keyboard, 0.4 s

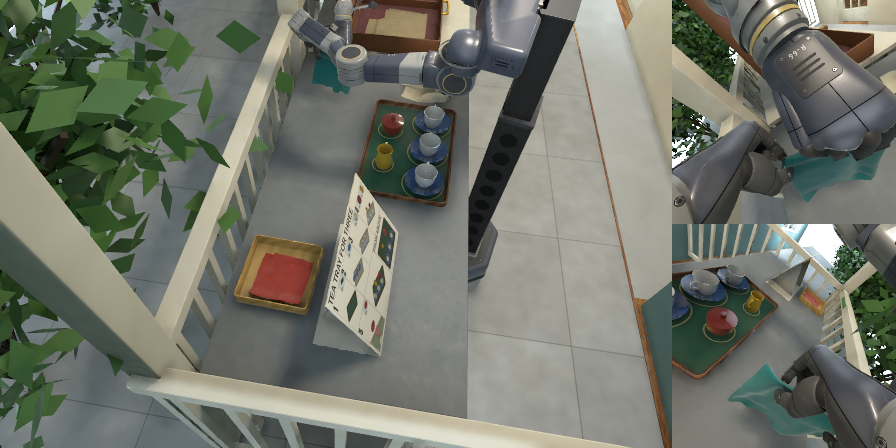R 36 1073 1493, 3 100 2, -14 2 -99, 0, tips 15 40 123, 16 55 125, 7 45 63, -10 43 56, -22 42 51. L -65 1074 1523, 9 100 2, -14 3 -99, 0, tips 16 -39 123, 17 -54 124, 7 -45 62, -10 -43 56, -22 -42 51. Base. Camera 1270, 0 82 57, 100 0 0

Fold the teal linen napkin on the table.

R> a6 r1 w8 e3 L> a4 w14 e3 j5
